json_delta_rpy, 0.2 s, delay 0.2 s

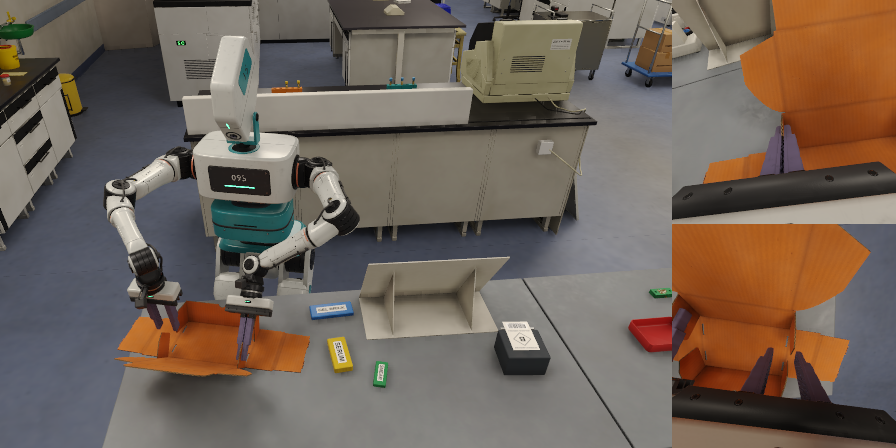R 554 -110 119, -14 0 -99, 0 -100 0, 39. L 583 114 59, 74 0 -67, 0 -100 0, 2. Base. Camera 1526 519 1164, -83 -12 -55, -15 99 1

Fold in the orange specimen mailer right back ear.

{"right": {"position": {"x": -5.7, "y": 0.4, "z": -35.3}, "rotation": {"roll": -0.3, "pitch": 0.4, "yaw": 0.0}, "grip": 0.25}, "left": {"grip": 0.00}}
